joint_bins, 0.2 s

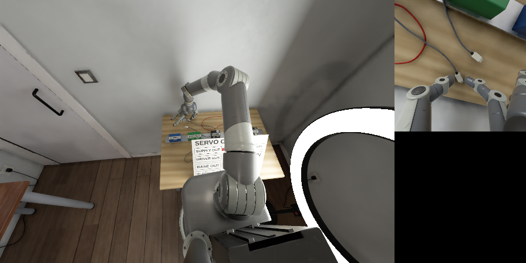R joints 15 71 33 77 -55 52 -85, 695 81 36, -1 5 -100, -19 98 5, 21, tips 0 -24 175, 30 124 158, 0 20 177, -30 123 158. Torso joints 885. Base. Camera 8 144 940, 52 -10 -85, -19 -98 0

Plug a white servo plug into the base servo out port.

128 124 128 134 122 128 111 27 128 129 128 128 128 128 128 128 128 128 128 127 128 128 128 128
